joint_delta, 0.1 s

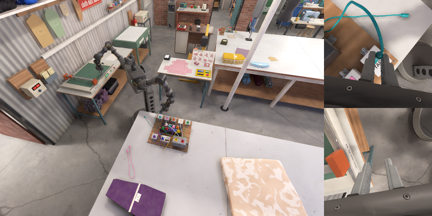R joints -25 132 11 109 -58 29 -94, 436 -501 1082, 1 1 -100, -71 71 0, 27. L joints 27 139 -138 112 41 42 62, -20 613 1023, 57 -14 -81, -24 -97 0, 12. Torso joints 742. Base. Camera 502 1616 2391, -31 -58 -75, -88 48 -1

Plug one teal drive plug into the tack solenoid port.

R500500500501500499500500 L551463470487490471479488 B500500500
